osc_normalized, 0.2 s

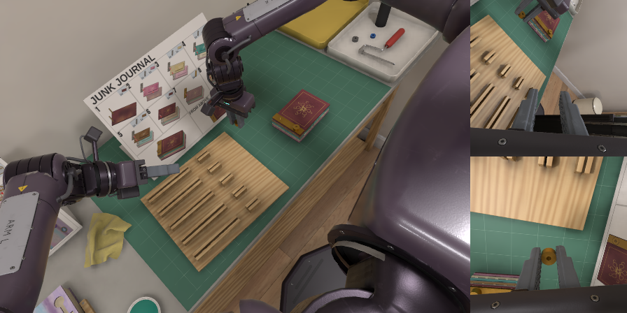R 543 -124 100, 0 0 -100, 99 11 0, 18. L 496 134 250, -32 -76 -57, -71 -21 67, 26. Base. Camera 118 250 831, 41 -33 -85, -77 -63 -13

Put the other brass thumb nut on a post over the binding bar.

[-0.087, -0.121, 0.004, -0.004, 0.013, 0.214, 1.00, 0.000, 0.000, 0.000, 0.000, 0.000, 0.000, 0.52, 0.000, 0.000, 0.000]
